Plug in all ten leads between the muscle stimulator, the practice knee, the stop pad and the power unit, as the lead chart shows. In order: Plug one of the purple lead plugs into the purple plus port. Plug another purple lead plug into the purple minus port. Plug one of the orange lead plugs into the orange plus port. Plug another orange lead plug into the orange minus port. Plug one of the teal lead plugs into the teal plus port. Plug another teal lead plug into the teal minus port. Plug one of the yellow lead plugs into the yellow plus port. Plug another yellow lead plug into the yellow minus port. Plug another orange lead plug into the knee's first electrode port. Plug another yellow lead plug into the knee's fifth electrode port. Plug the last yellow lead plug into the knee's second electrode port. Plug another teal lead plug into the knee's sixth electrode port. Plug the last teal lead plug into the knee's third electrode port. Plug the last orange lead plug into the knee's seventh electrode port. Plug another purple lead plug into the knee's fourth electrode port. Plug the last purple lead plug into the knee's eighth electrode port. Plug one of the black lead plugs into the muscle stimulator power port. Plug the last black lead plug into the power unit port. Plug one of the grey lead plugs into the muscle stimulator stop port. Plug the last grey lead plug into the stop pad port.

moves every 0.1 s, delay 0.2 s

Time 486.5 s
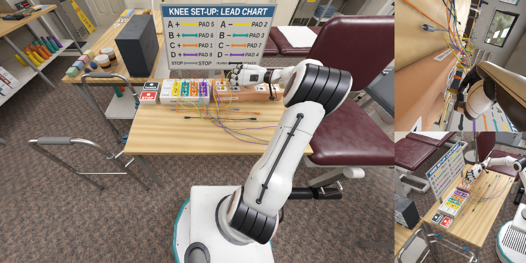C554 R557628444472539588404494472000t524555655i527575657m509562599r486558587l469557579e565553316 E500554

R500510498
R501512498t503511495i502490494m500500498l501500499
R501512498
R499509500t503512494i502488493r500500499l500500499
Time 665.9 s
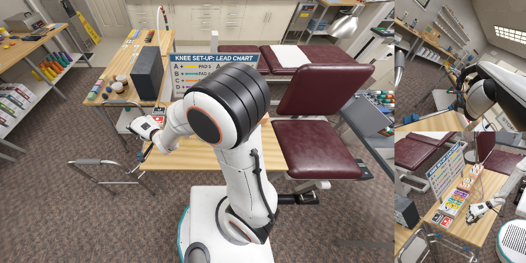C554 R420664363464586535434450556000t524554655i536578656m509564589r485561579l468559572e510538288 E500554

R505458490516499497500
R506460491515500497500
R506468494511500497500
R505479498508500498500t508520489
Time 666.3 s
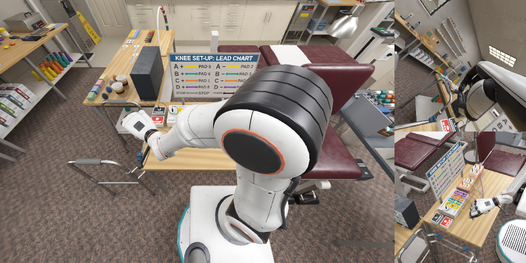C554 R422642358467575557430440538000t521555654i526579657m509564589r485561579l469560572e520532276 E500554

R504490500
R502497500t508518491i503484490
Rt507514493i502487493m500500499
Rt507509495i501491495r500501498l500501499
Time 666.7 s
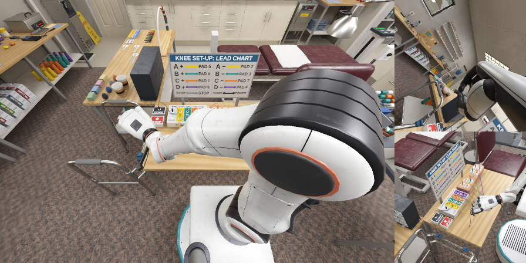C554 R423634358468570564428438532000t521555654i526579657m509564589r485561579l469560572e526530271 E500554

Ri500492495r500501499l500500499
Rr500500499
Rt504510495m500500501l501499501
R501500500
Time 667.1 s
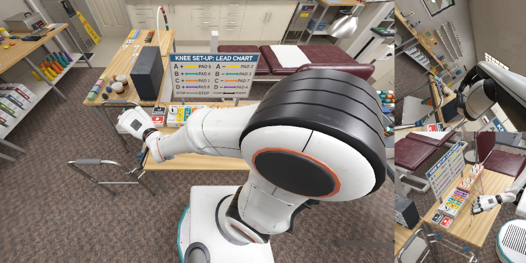C554 R423634358468570564429438532000t525553655i526579657m509564588r485562578l468560571e526530271 E500554

hold
hold
hold
R505490500504501499500
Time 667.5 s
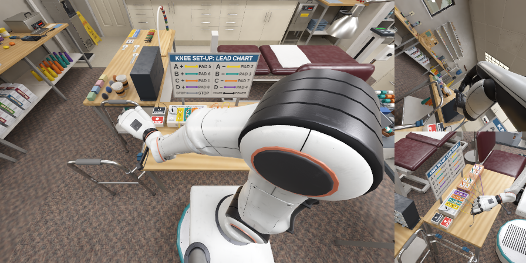C554 R423635358468570564429438532000t526553655i526579657m509564589r485561579l468559572e526530271 E500554

R510482502508503498500
R518483508509505495500t502511495i502491495r500500501
R524492516509507492500
R525506520508508489500t502510495i501492495
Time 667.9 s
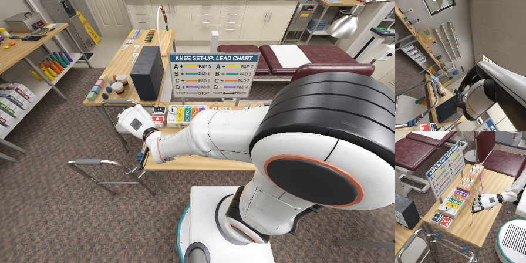C554 R426630359472565570428437529000t526553655i526579657m509564589r485561579l468559572e528529269 E500554

R523518520507509486500t502512494i501490494r500500499
R519524519505508485500t502514493i502488493
R517526519504508484500t503516492i503486492
R516526518504508484500t503518491i503485491
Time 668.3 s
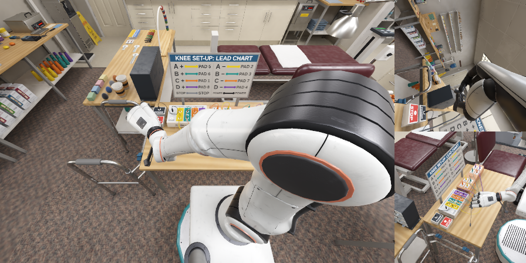C554 R437633368492560579421448532000t526553655i526579657m509564589r486561579l468559572e528530270 E500554

R515527517504507484500t503520490i503483490
R514527518503506484500t504520489i504482489
R512528519503506484500t503520489i501481488
R511527520503506484500
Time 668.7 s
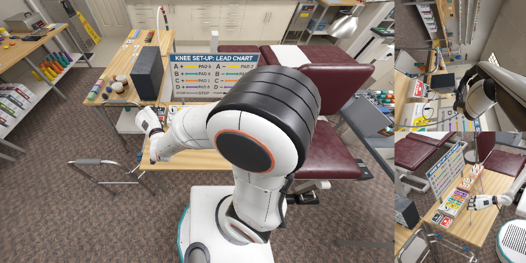C554 R445645376514555582414466538000t526554655i533579657m509564589r486561579l469559572e518532277 E500554

R509528520502506483500
R507528521502506483500
R504530524502506484500
R501533529501507486500
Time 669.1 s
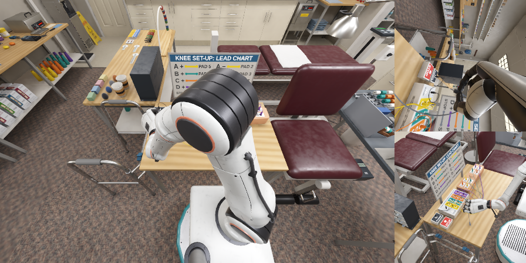C554 R450657385534546582412486545000t525554655i528579657m509564589r486561579l469559572e506538286 E500554

R499534535501507489500
R498530540502506493500
R498525543502506498500
R498520545503505502500
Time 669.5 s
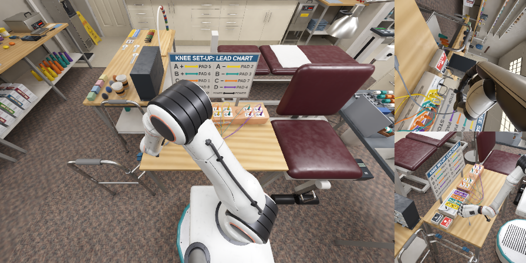C554 R451669397550537578415502553000t525554655i528579657m509564589r486561579l469559572e491551298 E500554

R500517543503505504500
R503516535502503503500
R506514524501502502500
R508512515501501501500
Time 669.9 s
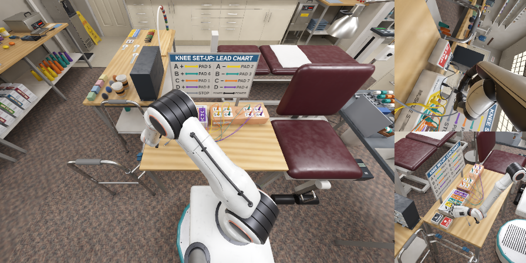C554 R452680418559534573422500563000t525554655i528579657m509564589r486561579l469559572e485566310 E500554

R506509508501500501500
R504504503t505520488
Rt505516491i501485491m500500499
Rt505512494i500489494m500501498r500501498l500501499
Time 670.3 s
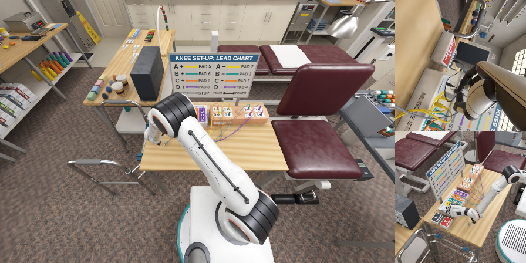C554 R454685424561533572424499565000t525554655i528579657m509564589r486561579l469559572e484573316 E500554

Rt504509495i499491495m500501499r500501499
hold
Rm500499501l501500501
Ri501492496
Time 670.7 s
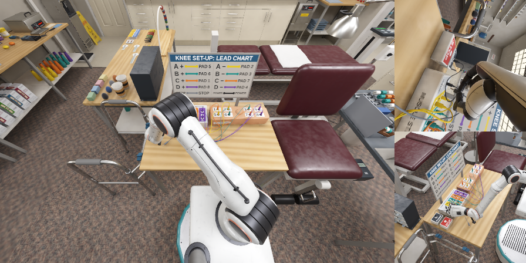C554 R454685424560534572423499564000t526553655i526579657m509565587r486562578l468560571e484573316 E500554

hold
hold
hold
hold
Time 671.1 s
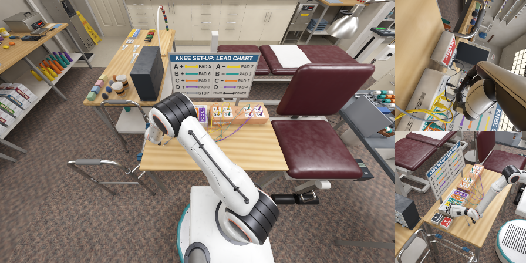C554 R454685424560534573423499564000t527553655i526579657m509564588r486562579l468560572e484573316 E500554

R500499499
hold
hold
R501498499
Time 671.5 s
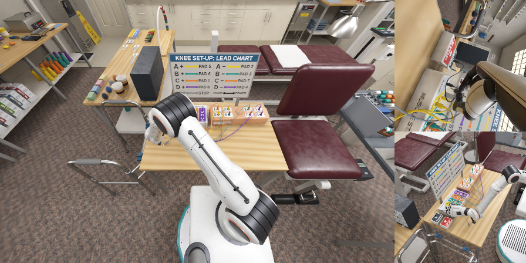C554 R454685424560534573423499564000t527553655i526579657m509564588r486562579l468560572e484573316 E500554

hold
R501502499500500499500
R501507498501500496500
R501510498502500495500
R501510499502500496500
R501508499t501510495r500499500
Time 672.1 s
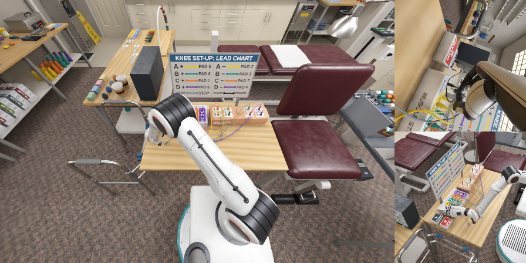C554 R454686424561532573423501564000t527553655i526579657m509564588r486562579l468560572e483575316 E500554

R500506499500500499500
R500505499
R501505499
R502504499
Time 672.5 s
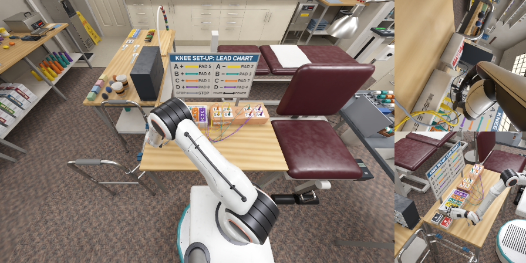C554 R454690424562528573423503564000t527553655i526579657m509564588r486561579l468560572e481579318 E500554

R501501499
hold
R501500499t501512494i502490495m500500501
Rt501514492i502488493
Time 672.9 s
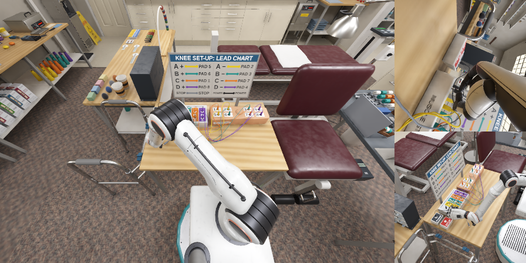C554 R454692424562528573423503564000t526553655i526579657m509564588r486561579l468560572e480580318 E500554

Rt502516491i503486492
Rt502518490i503484491
Rt502520489i503483490
Rt502521488i504482489
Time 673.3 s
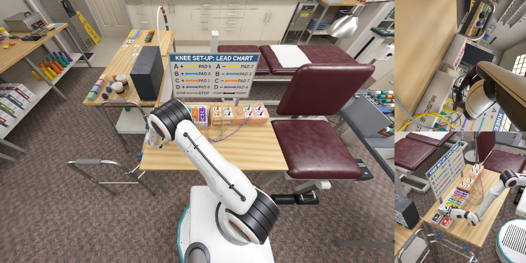C554 R454692424562528573423503564000t526554655i526579657m509564589r486561579l468560572e480581318 E500554

Rt502520488
R503501496t502519489i501480487
R501499498
R501500501
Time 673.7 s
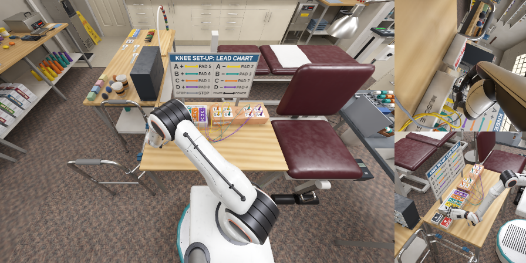C554 R454692424562528573423503564000t525555655i526580657m509564589r486561579l468560572e480581318 E500554

hold
R502501499
R502501498
hold
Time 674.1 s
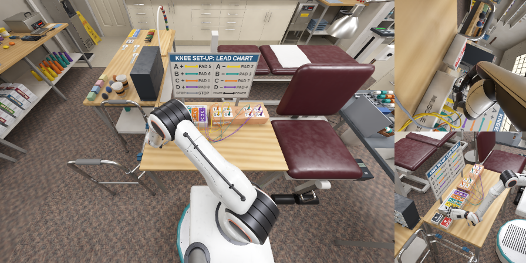C554 R454693424562528573423503564000t525555655i526580657m509564589r486561579l468560572e480581318 E500554

hold
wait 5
R501497499
R501493499
R501490499
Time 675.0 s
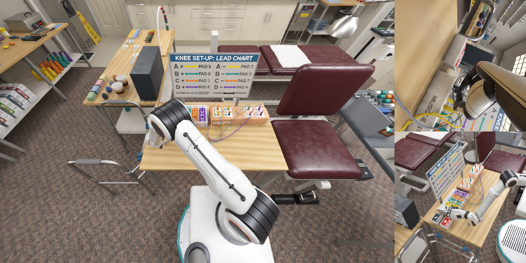C554 R454693424562528573423503564000t525555655i526580657m509564589r486561579l468560572e480581318 E500554

R501491499t502515491i503484491m500500499r499501500
R501494499t501511494i502489494m500501498r499501499l500500499
Rt501508495i502491495
Rl501500500
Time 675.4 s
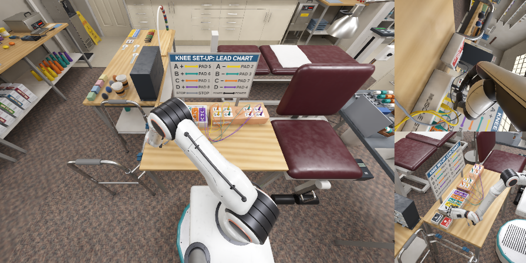C554 R454690424562528573423503564000t525555655i526580657m509564589r486561579l468560572e481578317 E500554

Rm500500501
hold
hold
hold
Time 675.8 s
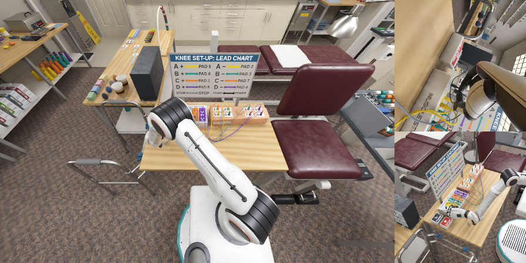C554 R454690424562528573423503564000t525554655i526579657m509565587r485562578l468560571e481578317 E500554

hold
hold
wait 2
R500501501501500502500
R500502501502500503500
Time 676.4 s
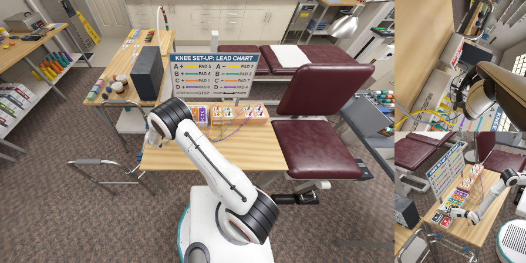C554 R454690424562528573423503564000t525554655i526579657m509565588r485562578l468560571e481578317 E500554

R500504501
R500505500
R501505499
R502504498
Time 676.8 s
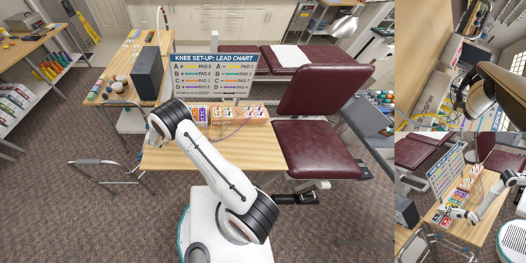C554 R454691424562528573423500564000t525554655i526579657m509565588r485562578l468560571e481580318 E500554

R502504498t502511494i502489494r500500501
Rt502513493i502487493
Rt503515492i503486492
Rt504517491i504484491
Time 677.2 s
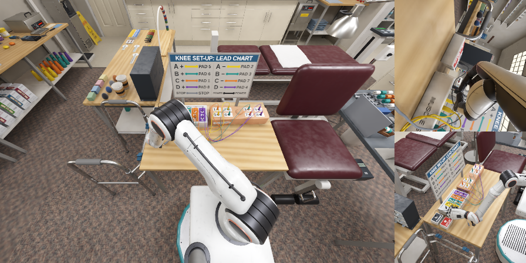C554 R453692425562528574423500564000t524554655i526580657m509565588r485562579l468560571e480581318 E500554

Rt504519490i504482489
Rt503520489i501481488
Rt504519490i499480487
Ri503481488
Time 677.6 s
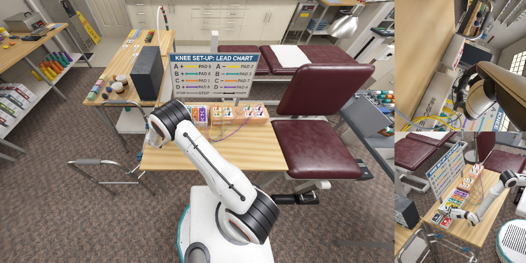C554 R453692425561528574423500564000t524555654i531580658m509565588r485562579l469560572e480581318 E500554

Rt505517491i502483489r500500499
R501499499t505513493i502487492m500500499r500501498l500500499
R501500499i503486492r500500499
R501500500t504509495i502490494
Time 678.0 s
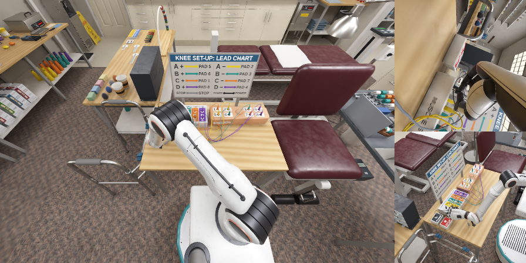C554 R454693424562528573423500564000t523555655i526579657m509565588r485562579l469560572e480581318 E500554

R501501501t504511495i502489494l501500501
R501502500t504513494i502488493m500500501
R501502498t505515493i503486492
R502502498t505517492i503484491
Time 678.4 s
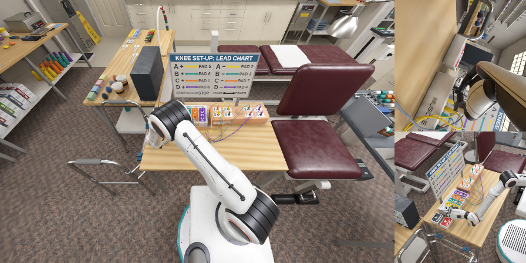C554 R454693424562528573423500564000t523554654i526579657m509565588r486562578l468560571e480582319 E500554

R502502499t506519490i504482489
hold
hold
hold
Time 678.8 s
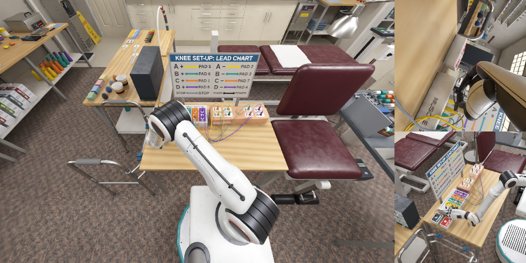C554 R454694424562528574423500564000t523554655i526579657m509565588r486562579l468560572e480582319 E500554

hold
hold
R501498499
R501494499
R501490500
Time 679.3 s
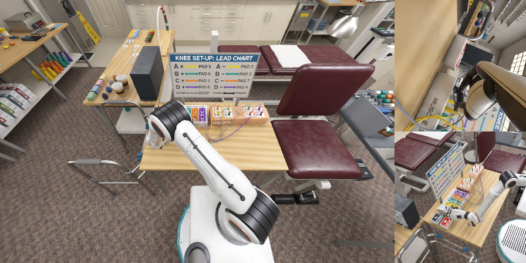C554 R454694424562528574423500564000t523554655i526579657m509565588r486562579l468560572e480582319 E500554

R500490500t505516492i503485491
R500494500t504511494i502489494m500500499r500501499l500500499
R501497499t504509496i502492496
Rl501500500
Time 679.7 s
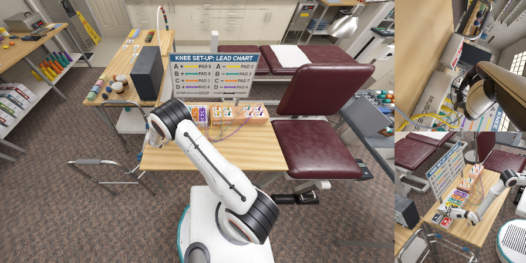C554 R454691424562528574423500564000t524554655i526579657m509565588r486562579l468560572e481580318 E500554

Rm500500501r500499500
hold
hold
R500501497
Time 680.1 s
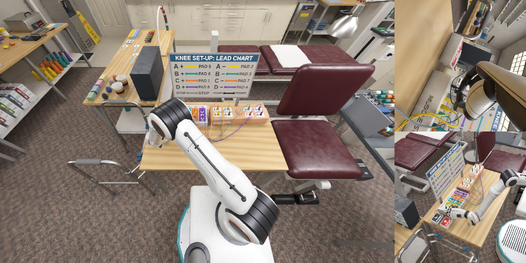C554 R454690424562528573423500564000t525554655i527579657m509565588r486562578l469560571e481579318 E500554

R500503496
R501504496
R501504498
R501504499
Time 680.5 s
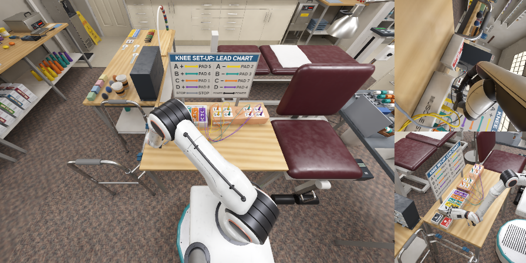C554 R454691423562528573423500564000t525554655i527579657m509565589r486561578l469560571e480580318 E500554

R501504499t503510495i501490494m500499500r499500501l501500501
R502504498t504512494i502489493
Rt504514493i502487492
R502503499t505516492i503485491
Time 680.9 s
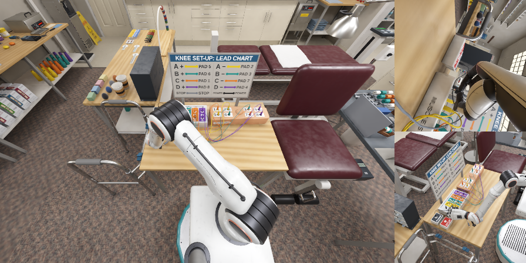C554 R453693423562528574423500564000t524554655i526579657m509565589r486561579l469560571e480581318 E500554

Rt505518491i503483490
R502503499t505520490i504482489
hold
Ri502481488
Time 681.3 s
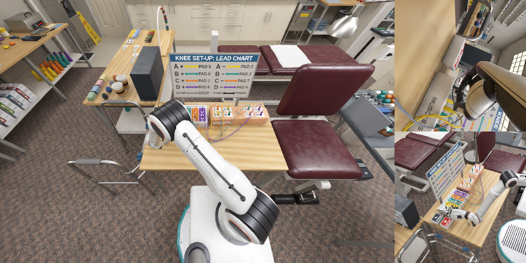C554 R453692424561528574423500564000t525554655i528579657m509564589r485561580l469560572e480581318 E500554

Rt506519489
R502502499
R501499499
R501496499
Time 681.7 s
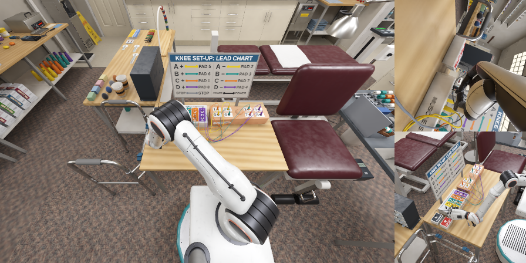C554 R453693423561528574423500564000t524554655i526579657m509564589r485561580l469560572e480581318 E500554

R501493500
R500492500t504518491i504483490r500500499
R500494499t503513493i503487493m500501499l500500499
Rt503509495i502491495r500501498
